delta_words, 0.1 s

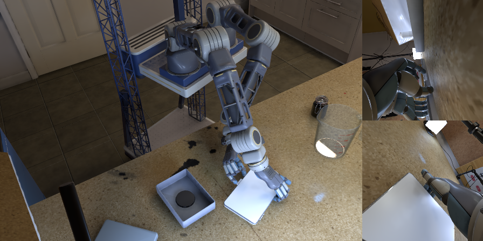R 223 905 623, -4 100 3, 75 5 -65, 0, tips 54 80 67, 20 69 88, 4 71 93, -11 69 89. L 129 893 675, 42 66 -62, 64 27 72, 22, tips 8 -16 104, 15 -65 106, 6 -37 62, -8 -34 56. Camera 909, -5 67 74, 100 8 0

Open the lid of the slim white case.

R left 6 down 6 away 5 tipaway 1t500500500i500493499m500499500r501487497 L right 11 up 2 near 6 tipnear 2 tipleft 1 open 7t498504501i496495500m500500500r500499500
